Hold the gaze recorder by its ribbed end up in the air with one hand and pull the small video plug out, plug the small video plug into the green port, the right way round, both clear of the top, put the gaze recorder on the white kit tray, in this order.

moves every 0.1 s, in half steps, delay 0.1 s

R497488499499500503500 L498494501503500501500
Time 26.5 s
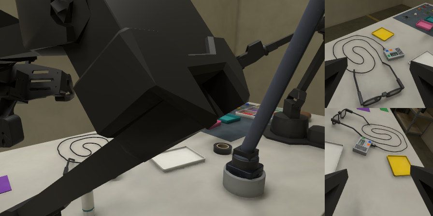C514 R531537466417549475452459578066 L445523375516543589599498483066

R486490493508490505500
R467490479519476507500
R444494462535454510500 L501494502
R427500450552434514500
R418506444563420516500
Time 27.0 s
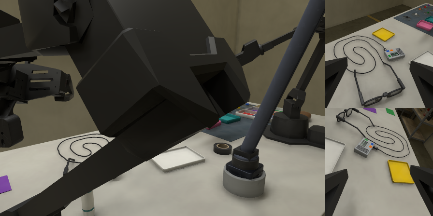C514 R525537462420551467441446560066 L445523375515542589599499484066

R414508441569412517500
R415510443573408517500
R417512446574408519500
R420516450576408518500
R422518453576408518500
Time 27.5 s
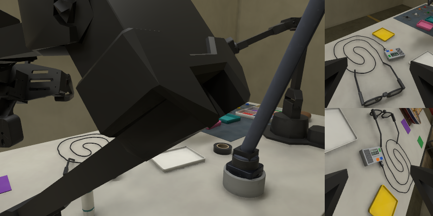C514 R510541452439563452433427488066 L445523374515542589599499484066

R423522455577408516500
R426524455577408516500
R427528457576408515500
R428532459577410512500
R430538462576412510500
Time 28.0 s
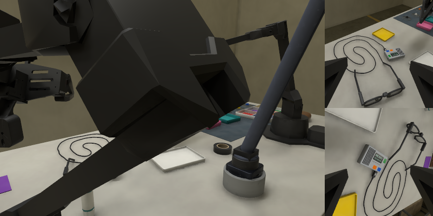C514 R496547444461583459468446422066 L445523374515542589599499484066

R431544464578416509500
R436552468574422507500
R441560472570428505500
R450562475557442503500
R459560481541460504500
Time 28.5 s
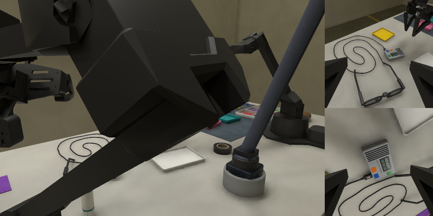C514 R485560439474595486517490402066 L445523375515542589599499484066

R471544488523478506500
hold
R485500495
hold
R490484495501498504500
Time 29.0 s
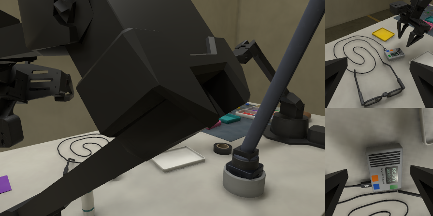C514 R482568438475596493526500403066 L445523374515542589599499484066

R492484495
hold
R495484496
R497492495501498504500
R499502491503496505500
R500516488506494506500
R499526484509492506500
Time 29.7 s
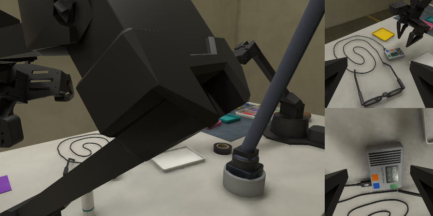C514 R482568438474596494527501404066 L445523374515542589599499484066

R497532481507492507500
R495538482
R493540485
R491540489
R490536492
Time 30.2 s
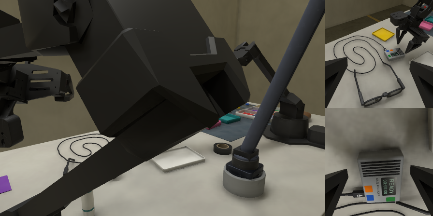C514 R482576435472596497530506405066 L445523374515542589599499484066

R491528494
R492516495
hold
hold
hold
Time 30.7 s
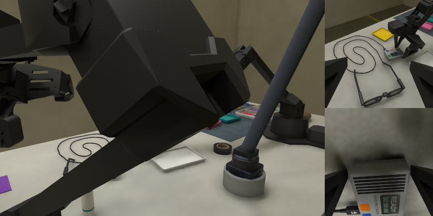C514 R481582434472596497530506405066 L445523374515542589599499484066

hold
R495490496501500504460
R495490496501500504460
R495490496501500504460
R498490497499500503460
R496490498499500503490
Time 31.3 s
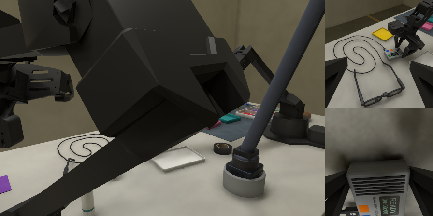C514 R481582434472596497530506405055 L445523374515542589599499484066

R496490498499500503490
R495476496498500504490 L502492506500502500495
R494426494497498507500 L502490525499510503500
R493374493496494512500 L504488547498522504493
R497336495495480518500 L506486572494538506500
R495306496494462528500 L513486589490550507495
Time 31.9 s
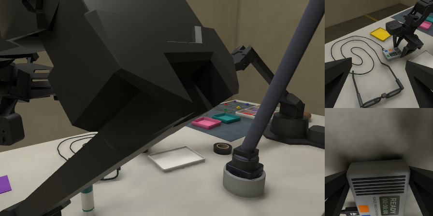C514 R482581434474597498532506405055 L446522378521544588597499477056

R495302496495438539500 L517486599488558508500
R501326497497422547500 L519488600488562508494
R501354494503414556500 L522490596488566508500
R503374493507412562500 L523492590488566508495
R504388495513416568500 L523492587488566508500
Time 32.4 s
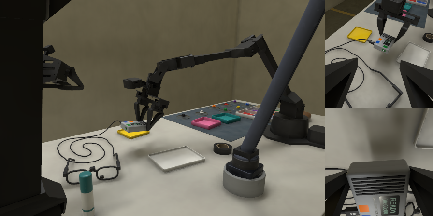C514 R482559433460590482570517430055 L449521395549552570582500443040

R507398496517422570500 L523492583488566508495
R506406498516438566500 L523492580488566508500
R506416498514456555500 L524494577488566510494
R503424501506476539500 L525496575488568510500
L526498569488568510500
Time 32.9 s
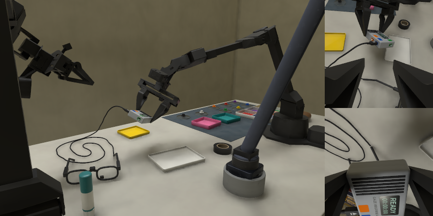C514 R484553432444577469582549473055 L453521410570560539551496414029

R498434501498498518500 L526502566487566509500
L530506561487566509500
L533510558485564510500
L537516550485564510500
L541522540486560511500
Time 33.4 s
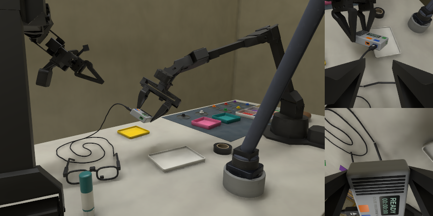C514 R484553432442575468581553475055 L458523422575566500510488401029

L546524530488556510500
L548514512497542509500
L547502498502530506500
L533492493
hold
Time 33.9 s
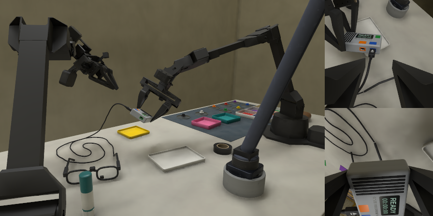C514 R484553432442575468581553475055 L466528426567569474482482403029

L508486497506504501500
hold
hold
L504502502500502500500
L505516504497502499500
L509532506494502499500
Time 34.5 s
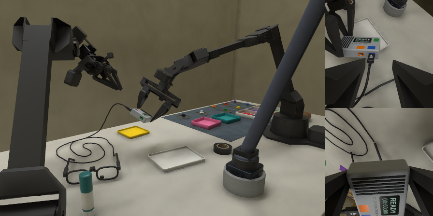C514 R484553432442575468581553475055 L467528426566570473480482404029

L513538506492504498500
L518528502497502499500
L522516497503502501500
L526514493
L528514489
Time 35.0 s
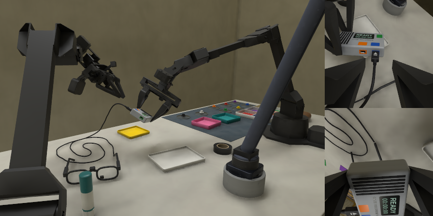C514 R484553432442575468581553475055 L469536427566568469478477405029

L528506489
L526492488
hold
hold
hold
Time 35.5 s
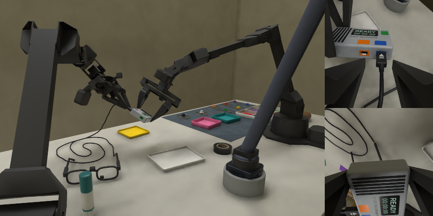C514 R484553432442575468581553475055 L474543426566567467478476405029

hold
hold
L502462496513502501471
hold
hold
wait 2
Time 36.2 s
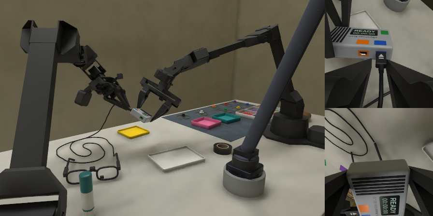C514 R484553433442575468581553475055 L473544425566568468478477405011

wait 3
R505446492497498509500 L499460498510498501500
R510454486500494507500 L493458500511498502500
R517464482501492504500 L487456502514496503500
R521472477502490503500 L479454501514494503500
R525478472503488501500 L475454502
R527482468504486499500 L471452502515492505500
R529486467504484499500 L468450502
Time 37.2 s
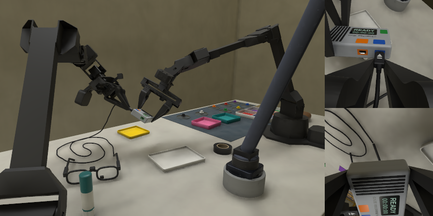C514 R486554431444576468583551479055 L472543426566568469479477405010

R519480478503490501500 L479452501
R511478488 L488456500
R508476490499496503500 L491456501512498504500
R506474491 L493456500
hold
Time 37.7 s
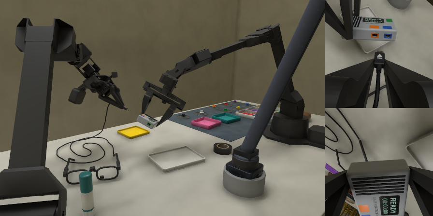C514 R489556428448578467585550484055 L469543426566570471482478404010

R502470496499498506500
hold
R501466497496502505500 L496456498513498501500
R498452501487514502500 L493458490510490501500
R496436505473528499500 L491460479506482498500
R492430510460546493500 L489460476503470498500
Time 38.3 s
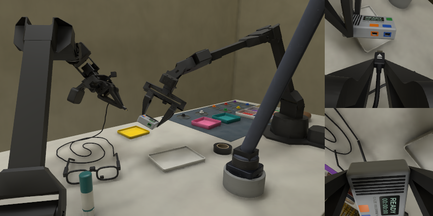C514 R489556428448579466586547478055 L468542425567570473485477404010

R489426512447560489500 L488458477502462496500
R489424512442568485500 L489454483502456496500
R489424512439572483500 L488452489503454493500
R489428512438572481500 L488450496501452494500
R490428514438572481500 L487448502500454493500
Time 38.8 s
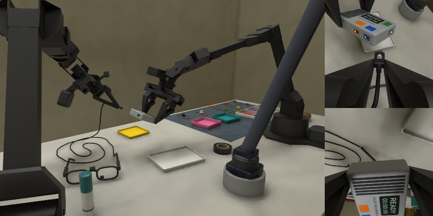C514 R488554430447576463570516431055 L466541422574566488510472404010

R492428513439568483500 L488448510500456493500
R492428513442562485500 L490452518503462493500
R493428512453550490500 L496466527502472496500
R493430512463538495500 L501480531502482496500
R495432508477524501500 L505484526
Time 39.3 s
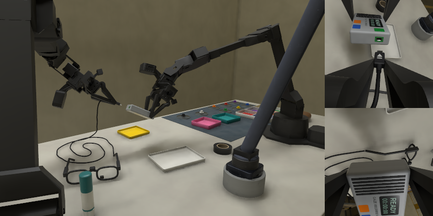C514 R487552432445573460537479410055 L464539426577563502530467411010

hold
hold
hold
hold
L507494507504500499500
R498438501 L513502506503500498500
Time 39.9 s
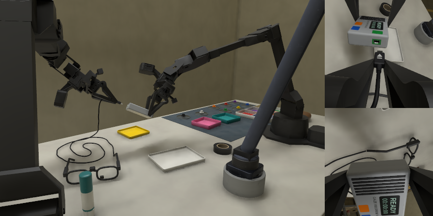C514 R487552433444573460532474409055 L464539427578563504531467411010

L519508507505502497500
L524508508508502497500
L523506509508502497500
L520502509
L514500507
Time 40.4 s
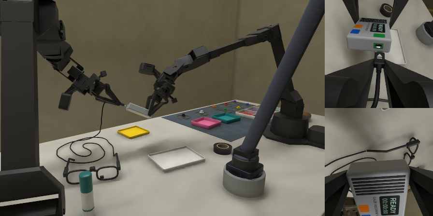C514 R487552433444573460532474409055 L467541428578562505530469410010

L509498503503500498500
L507496503
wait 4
R503442498497500509500 L508494502502500499500
R508444497495498508500 L510494501
R509444496494498506500 L510494501499500498500
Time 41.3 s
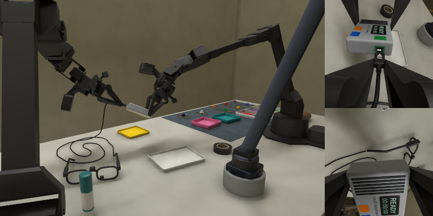C514 R487552433444573460532474409055 L468541429578562505530470409010

hold
hold
R500440500498500511500 L506492501502500499500
hold
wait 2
R500440500498502511500
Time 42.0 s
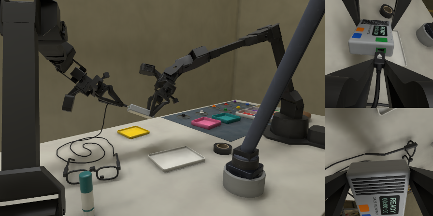C514 R488552432446574459532473409055 L469541429578562504530469410010

R500440500495502510500 L506492501
hold
R499440498
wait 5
R491430501495504515500 L517492501501502497500
R484420501493506519500 L529492500501504497500
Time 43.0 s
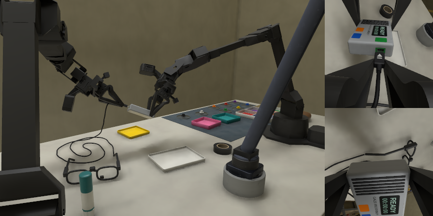C514 R488552432446574459531472409055 L469541429578562504530469410010

R478416500493506522500 L536492500499504496500
R476412499494506523500 L540492500501506494500
R473410499492508524500 L545492499
R473408499 L549494499501508494500
L551494498
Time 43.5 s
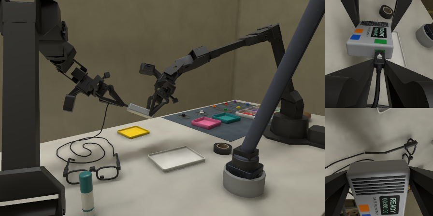C514 R487552432445573459531472409055 L470541429579561504529468410010

R477412498 L546494497
R483424496492504517500 L535492499501506497500
R491438497494502513500 L524490501502504499500
R498452494497500509500 L511488502503502501500
R505464492497498507500 L499488503503500501500
R507468493498498504500 L498486504
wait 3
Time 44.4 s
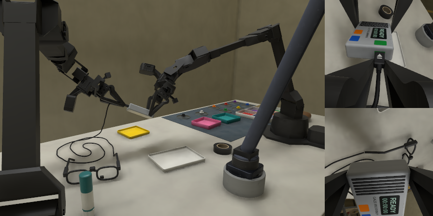C514 R488552432445573459531472409055 L470542429579562503529468410010

R503460493498500508500 L499486503
R499456496 L504486502504500499519
hold
hold
hold
L501480502
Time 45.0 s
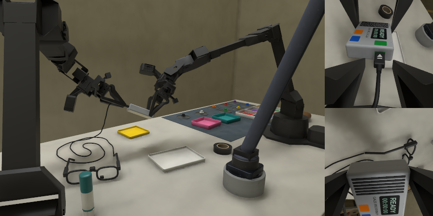C514 R488552432445573459531472409055 L470542429579562503529468410029

R498456497 L487460499508500502500
R496456498 L468436492511500502500
L443420478512500504500
R498456497 L426410463
R513454491503496505500 L420414442512500504500
R534454483508490502500 L420424425509502503500
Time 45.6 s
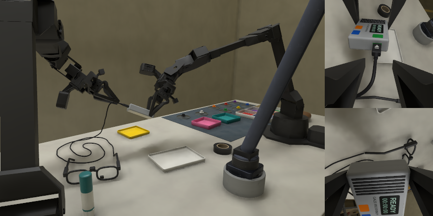C514 R488552432445573459531472409055 L462537425579562503529468410029

R557462470518484495500 L424434413
R573464462525478491500 L429440405504500502500
R580470458533474488500 L432446403
R581482459537474488500 L437450403
R580510462542474484500 L448456412
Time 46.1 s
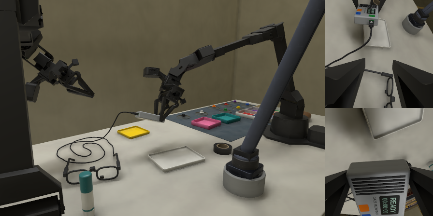C514 R499556426459585466538482409055 L448530411579562503529468410029

R580536465544476483500 L462462427
R572552468542478487500 L479468449
R561566470538482492500
R544570476527486497500
R528564484
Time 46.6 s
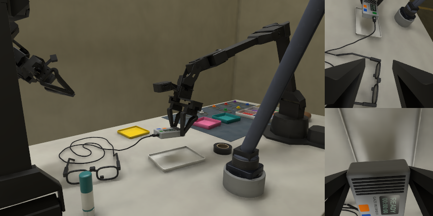C514 R513566420473595486550502413055 L441527401579562503529468410029

R513540491
hold
hold
R498496497
R498492497
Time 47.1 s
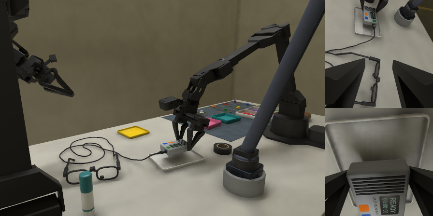C514 R516574419473596490552505415055 L441527400579562503529468410029

R496480498496500505500
R497470499495502508500
R502492503496502505500
R507516507497502502500
R507526507
R506528506
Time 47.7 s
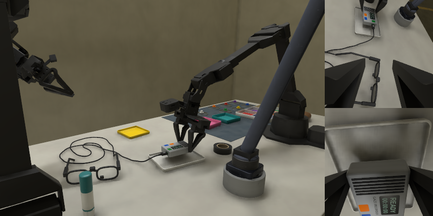C514 R517576420474596490552505414055 L441527400579562503529468410029

R502526503499500503500
R499520503
R498510501
hold
hold
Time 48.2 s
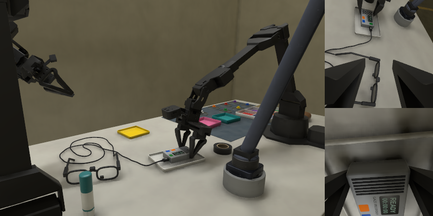C514 R518581421473596489552505415055 L441527400579562503529468410029

R498500501498500501511
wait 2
R498498501
R498492501
R493458497497500507500
R491418494495500510500
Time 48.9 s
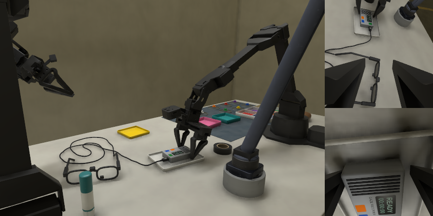C514 R518581421473596489552505415066 L441527400579562503529468410029

R493388497
R495360496
R497350499
R501354502
R501354502
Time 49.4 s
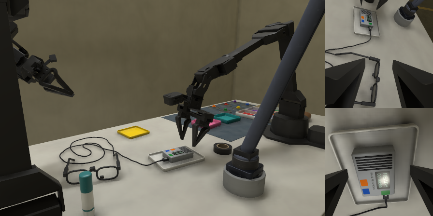C514 R519567421473596489552505415066 L441527400579562503529468410029

R501358502
R500370500
R500388500
R499412498
hold
